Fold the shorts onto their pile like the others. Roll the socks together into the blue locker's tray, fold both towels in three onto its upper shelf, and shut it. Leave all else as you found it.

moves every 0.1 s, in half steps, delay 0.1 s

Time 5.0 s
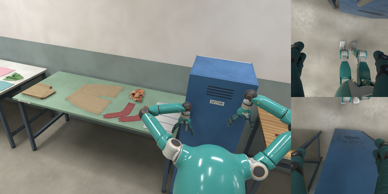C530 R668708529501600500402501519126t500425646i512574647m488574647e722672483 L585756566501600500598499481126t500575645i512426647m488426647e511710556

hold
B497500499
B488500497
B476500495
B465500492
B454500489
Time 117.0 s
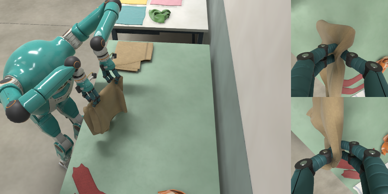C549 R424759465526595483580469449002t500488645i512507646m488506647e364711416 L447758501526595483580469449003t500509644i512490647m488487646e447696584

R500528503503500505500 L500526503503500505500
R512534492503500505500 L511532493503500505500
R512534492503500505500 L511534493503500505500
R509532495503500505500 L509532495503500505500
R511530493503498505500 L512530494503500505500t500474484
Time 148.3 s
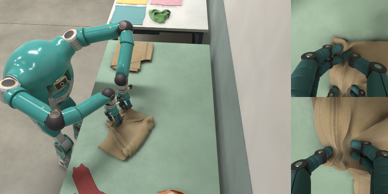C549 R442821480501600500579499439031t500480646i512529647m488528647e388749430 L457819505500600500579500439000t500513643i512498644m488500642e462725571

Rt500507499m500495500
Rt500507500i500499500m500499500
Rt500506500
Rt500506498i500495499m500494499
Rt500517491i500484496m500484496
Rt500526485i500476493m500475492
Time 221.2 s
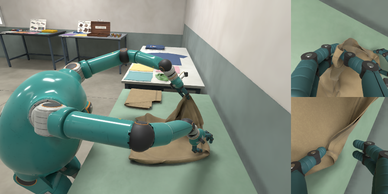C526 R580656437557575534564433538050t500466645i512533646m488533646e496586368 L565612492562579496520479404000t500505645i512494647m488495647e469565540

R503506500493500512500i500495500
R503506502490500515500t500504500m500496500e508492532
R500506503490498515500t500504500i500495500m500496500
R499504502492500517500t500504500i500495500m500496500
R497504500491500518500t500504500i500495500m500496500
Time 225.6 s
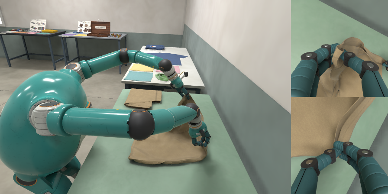C526 R573645428542589518582454534000t500496645i512497646m488505647e495574368 L565612492562579496520479404000t500505645i512494647m488495647e469565540

R495484493
hold
hold
hold
hold
R493484499500502500500e495484496 L492500507496502502500
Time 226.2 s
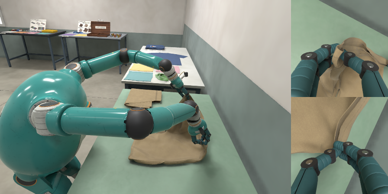C526 R573642427544588517582453531000t500496645i512497646m488505647e495573367 L565612492562579496520479404000t500505645i512494647m488495647e469565540

R484468500501502498500e490470490 L483500515493504502500
R482460501501502496500e488472483 L481498521493502502500
R482462501501504496500e490478484 L482498519493502502500
R482464501e490478487 L483502518492504504500
R483458502501504498500 L483498518492504501500
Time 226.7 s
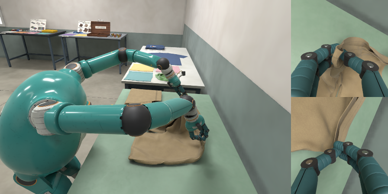C526 R569633427547587516582450529000t500496645i512497646m488505647e492566363 L561612496560579490519474405000t500505645i512494647m488495647e465566548

R480462499500504497500 L481502518492502501500e480496528
R482456501501502496500 L483496518492502501500e480494525
R483460499501502498500 L483498518492504504500
R482464501501504498500 L483502518492504504500
R482462501500504497500 L482502519493502502500
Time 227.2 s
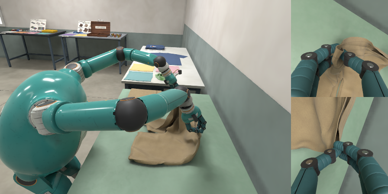C526 R564622427549586516582448526000t500496645i512497646m488505647e489560360 L556612500558579482516467407000t500505645i512494647m488495647e460566555

R482460501500504497500 L482498519493502502500
R482460501 L482500516493504502500
R482464501501502498500 L482500516493504502500
R481468505 L476492517494502501500
R475474508500500497500 L472480516
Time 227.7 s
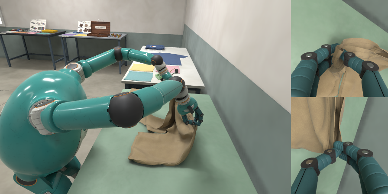C526 R559612428552584515581446523000t500496645i512497646m488505647e486555357 L551612505556579475515461409000t500505645i512494647m488495647e454567561

R473476512 L468476515500498500500
R474476510501498498500 L468476515500498500500
R475478508 L469478516498498499500
R474478510500498500500 L469478516
R473476512 L469476516500498500500
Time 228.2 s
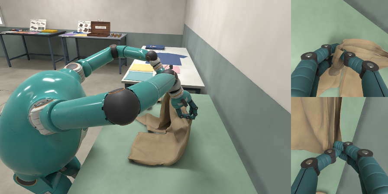C526 R551605431553583516580445524000t500496645i512497646m488505647e484552356 L542605509558578475516460410000t500505645i512494647m488495647e446564567

R474476510500498500500 L468476515
R474478510 L468476515500498500500
R474478510498498499500 L468476515
R474478510498498499500 L469476516500498500500
R474476510501498498500 L469478516
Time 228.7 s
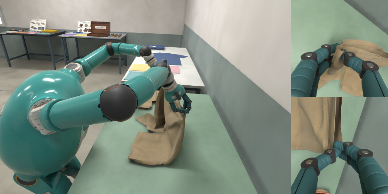C526 R544599434553583517579444525000t500496645i512497646m488505647e482549356 L533599514558578476517460410000t500505645i512494647m488495647e438561572

R474476510 L469478516498498499500
R474478510500498500500 L468476515
R476476511 L469476516500498500500
R475478508500498500500e489482501 L469478516500498500500
R474478510500498500500 L468476515e466488511
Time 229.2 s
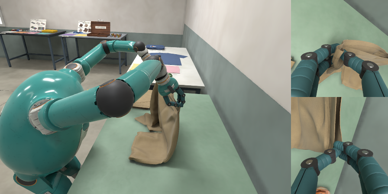C526 R538593436554583518578444526000t500496645i512497646m488505647e480545355 L525593517559577477519459411000t500505645i512494647m488495647e430560575

R474476510498498499500 L468476515500498500500
R474476510 L469476516
R475482508500498500500 L471482518500498500500
R485486506 L483486509
hold
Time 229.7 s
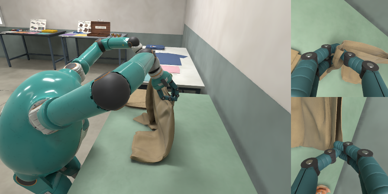C526 R531587439554582519577443528000t500496645i512497646m488504647e478542356 L517587521560577478520459411000t500505645i512494647m488495647e422558578

hold
hold
L499500502
hold
hold
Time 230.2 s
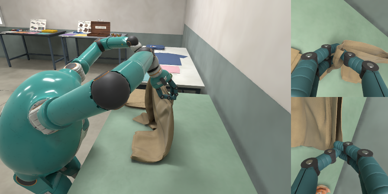C526 R531587439554582519577443528000t500496645i512497645m488504647e478542356 L517587521560577478520459411000t500505645i512494647m488495647e422558578

hold
hold
hold
hold
hold
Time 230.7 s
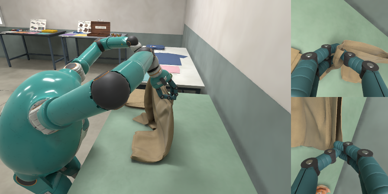C526 R531587439554582519577443528000t500496645i512497645m488504647e478542356 L517587521560577478520459411000t500505645i512494647m488495647e422558578

hold
hold
hold
hold
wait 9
R501480493501500496500 L501480496500500497500
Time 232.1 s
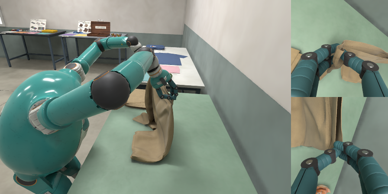C526 R531587439554582519577443528000t500496645i512497645m488504647e478542356 L517587521560577478520459411000t500505645i512494647m488495647e422558578

R501462486502500494500 L503462490497500495500
R501452483502500494500 L503454487498500493500
R501454483501500493500 L503454487498500493500
R501454483502500491500 L503454487498500493500
R501454486503500493500 L503454487498500493500
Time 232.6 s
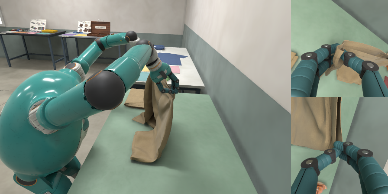C526 R532576435559578521574438526000t500496645i512497645m488504647e475540352 L517576518564573476517456412000t500505645i512494647m488495647e423556577

R501452486503500493500 L503452487496500492500
R502454484501500493500 L503452487496500492500
R501456483501500493500 L503452487498500493500
R500454484502500491500 L503454487498500493500
R502452484503500493500e482488491 L503454487498498493500e502484491
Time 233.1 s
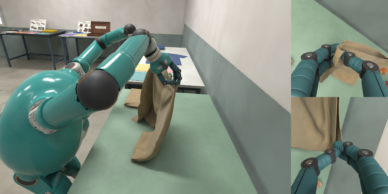C526 R533562431564573523569431525000t500496645i512497645m488504647e471539349 L518562514569567474514452413000t500505645i512494647m488495647e425553575

R502454484502500494500 L501454486496498492500
R500454484501500493500 L501454486496500492500
R501454486502500491500 L503454487498500493500
R501454486503500493500 L503454487498500493500
R501458486502500494500 L502456488498500493500
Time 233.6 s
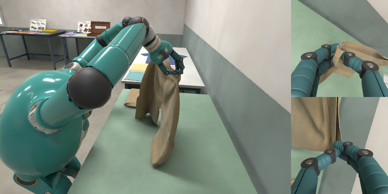C526 R533550427568569525565427523000t500496645i512497645m488504647e468536347 L519551510573562473511449414000t500505645i512494647m488495647e427549572

R500474490 L501472493
hold
hold
L499500502
hold
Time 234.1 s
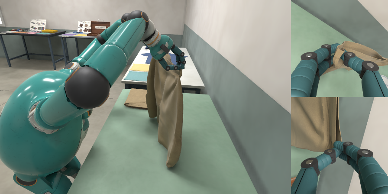C526 R533547426569567525564426523000t500496645i512497645m488504647e467536347 L519547509574561472510449415000t500505645i512494647m488495647e428548571

hold
hold
B499500500
B494502498
B486505495
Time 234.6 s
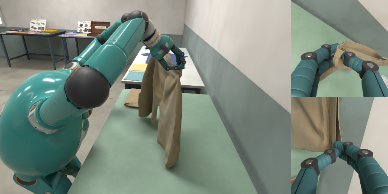C526 R533547426569568525564426523000t500496645i512497645m488504647e466536347 L519547509574561472510449415000t500505645i512494647m488495647e427548571

B477508493
B468510490
B461513488
B454515486
B449517484
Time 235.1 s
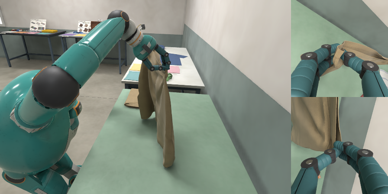C526 R510547423570568522565426520000t500496645i512497645m488504647e444536347 L500547507573561469506449414000t500505645i512494647m488495647e414548573

B444519482
B440520481
B437521480
B434523480
B434523480
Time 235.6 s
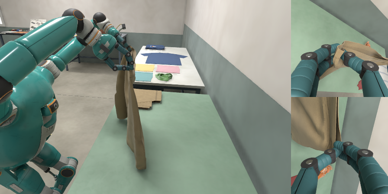C526 R476547421572567517566426515000t500496645i512497645m488504647e402536350 L472547505571561464500449414000t500505645i512494647m488495647e388548577

B435522480
B437521480
B439521480
B443520482
B446518483
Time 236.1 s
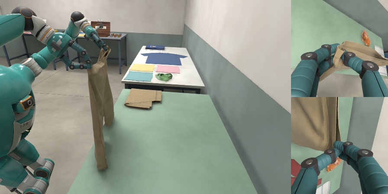C526 R439547421573567512567426510000t500496645i512497645m488504647e359536355 L440547505568561459494449414000t500505645i512494647m488495647e363548583

B452516485
B459513487
B467511490
B474509492
Rm500476486 B482506494
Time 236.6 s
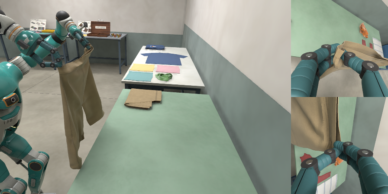C526 R414547423573567508567426507000t500496645i512497645m488504647e333536361 L420547507566561456490449415000t500505645i512494647m488495647e347548588

B491503497
hold
hold
hold
hold
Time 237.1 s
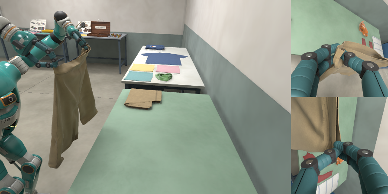C526 R414547422573568508567426507000t500496645i512497645m488504647e331536361 L420547506566561456490449415000t500505645i512494647m488495647e346548588

hold
hold
hold
L500500500
hold
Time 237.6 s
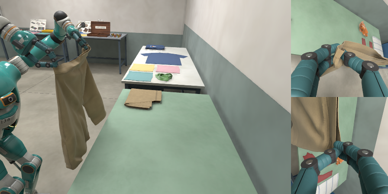C526 R413547423573567508567426507000t500496645i512497645m488504647e330536361 L419547506566561455490449415000t500505645i512494647m488495647e345548588

hold
hold
R500500500
hold
hold
